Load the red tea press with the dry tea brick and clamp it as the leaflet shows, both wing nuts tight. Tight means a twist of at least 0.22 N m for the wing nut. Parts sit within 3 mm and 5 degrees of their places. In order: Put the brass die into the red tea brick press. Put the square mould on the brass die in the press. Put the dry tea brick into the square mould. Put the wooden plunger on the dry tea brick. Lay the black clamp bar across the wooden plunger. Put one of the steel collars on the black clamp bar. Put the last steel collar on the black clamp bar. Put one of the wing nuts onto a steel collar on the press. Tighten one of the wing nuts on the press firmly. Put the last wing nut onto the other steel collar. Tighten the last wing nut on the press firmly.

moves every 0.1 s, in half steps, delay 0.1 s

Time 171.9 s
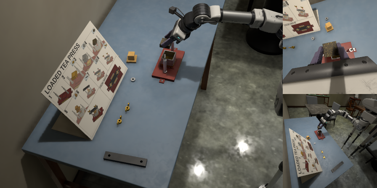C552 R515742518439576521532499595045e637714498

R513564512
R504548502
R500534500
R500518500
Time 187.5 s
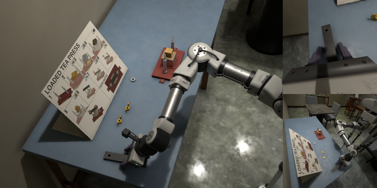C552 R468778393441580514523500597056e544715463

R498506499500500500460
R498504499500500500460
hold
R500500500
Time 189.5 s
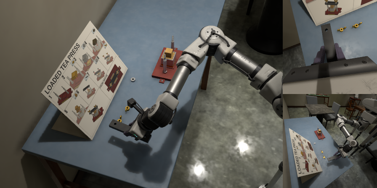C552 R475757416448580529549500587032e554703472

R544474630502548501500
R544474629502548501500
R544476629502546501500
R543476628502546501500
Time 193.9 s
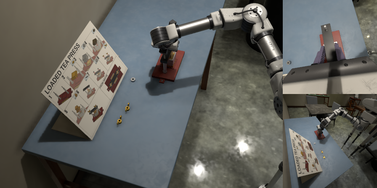C552 R519755521519580557595500468032e597698495

hold
R500500500500500500515
hold
hold
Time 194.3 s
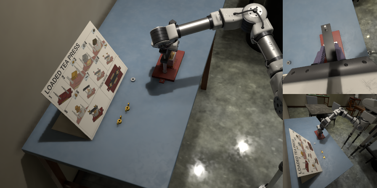C552 R519755521519580557595500468032e597698495

hold
hold
hold
hold
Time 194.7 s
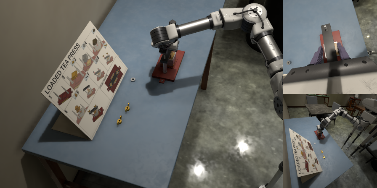C552 R519755521519580557595500468047e597698495

hold
R500488500
R498476499500498500500
R489460495500492500500
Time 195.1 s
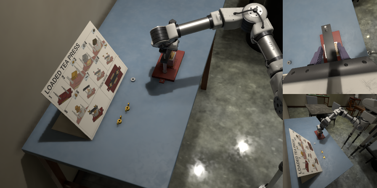C552 R519752521519580557595500468047e597697495

R479454489500484500500
R463464480502470501500
R450484473503458499500
R436498465503450499500
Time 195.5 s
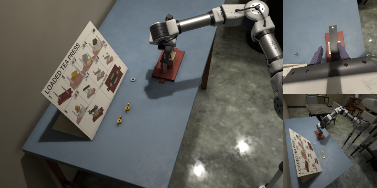C552 R513745518510580560599501483047e597693494

R430504460502444501500
R428506460502442501500
R428506460502442501500
R428508455502442501500
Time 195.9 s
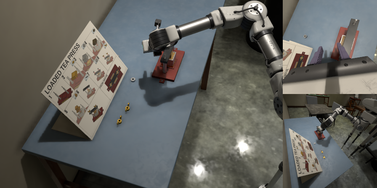C552 R499746510486579560597500523047e595693494

R428510455501440503500
R429518456501442503500
R433530457501446503500
R446556463501454503500
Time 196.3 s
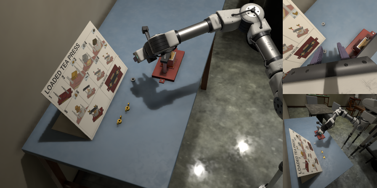C552 R482750500460577549577499564047e592698494

R461574473501466503500
R478574485499480502500
R489560491499490502500
R497540497
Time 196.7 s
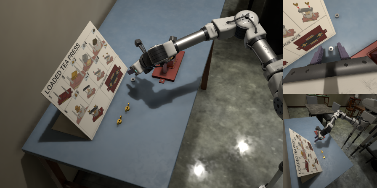C552 R476764496451577542565500576047e591707496

R501524498
R500514500
R500510500
hold
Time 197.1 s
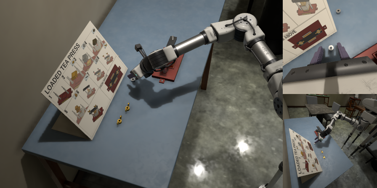C552 R476768496451577541564500576047e591709496

hold
hold
hold
hold
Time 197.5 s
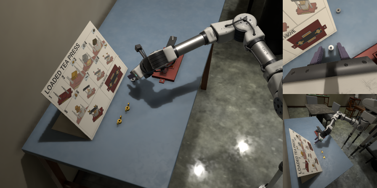C552 R476768496451577541565500576047e591710496

R497510503
R494524504
R491538507501498498500
R491544507
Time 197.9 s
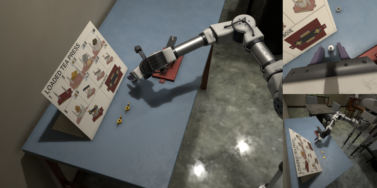C552 R475772497451577541564500577047e589712496

R491536505
R494526504
R498516504
R499510502500500500460
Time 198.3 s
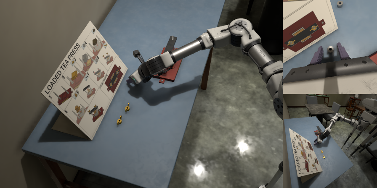C552 R474778498451577541564499577047e588715496

R500504500499500502460
R500502500500500500460
R500502500500500500500
R500500500500500500460
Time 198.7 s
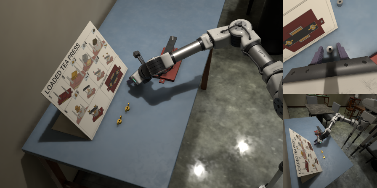C552 R474779498451577541564499577037e588716496

R500500500500500500470
hold
hold
hold
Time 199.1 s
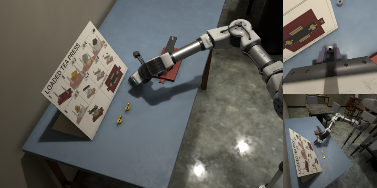C552 R474779498451577541564500577021e588716496

hold
R500488500
R499474502
R505450504
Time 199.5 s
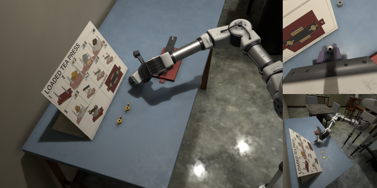C552 R474778498451577541564500577021e588716496

R511432509e521454502
R528422522
R543420537
R564430554
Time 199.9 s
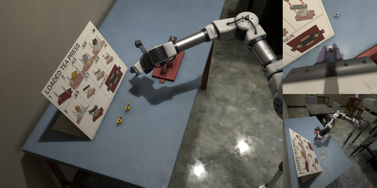C552 R478764501451577541564499577021e592708496

R581442566497500501500
R591450572
R594452576
R594456576
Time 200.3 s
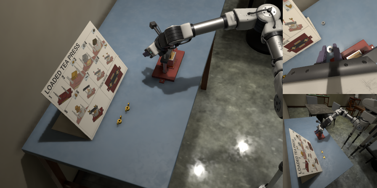C552 R495751515450577541564501577021e611701498

R592458575500502500500
R586458570
R576462562
R560480549
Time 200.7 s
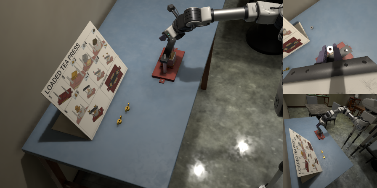C552 R516741531450577541564500577021e634698496

R544496535
R524510521
R511514509
R504514502
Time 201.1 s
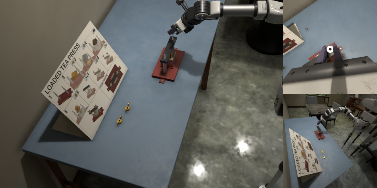C552 R522742536451577541564500577021e639700496

R502510501
hold
hold
hold
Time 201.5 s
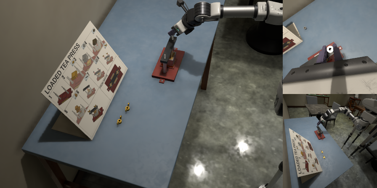C552 R522743536451577541564500576021e640701496

hold
hold
hold
hold
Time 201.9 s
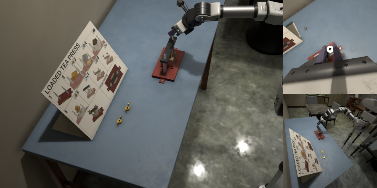C552 R522743536451577541564500576021e640701496

R500506500
R502512501
R502514501
R502512501
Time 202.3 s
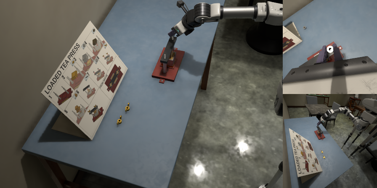C552 R522745536451577541564500576021e640701496

R500514500
R500518500
R500520500
R500520500
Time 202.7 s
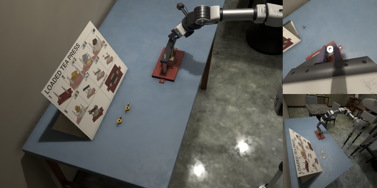C552 R523749536451577541564500576021e640703496

R500514500
R498510499
hold
R501502498
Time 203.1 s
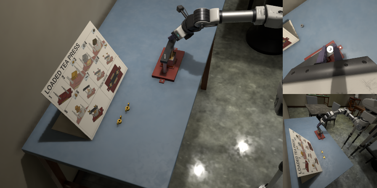C552 R522751536451577541565500576021e640704496

hold
hold
R500502500500500500515
R500500500
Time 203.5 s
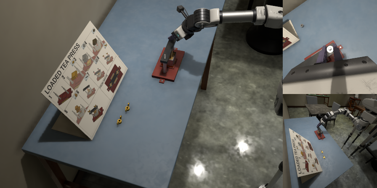C552 R523751536451576541564500576021e640704496

hold
hold
hold
hold
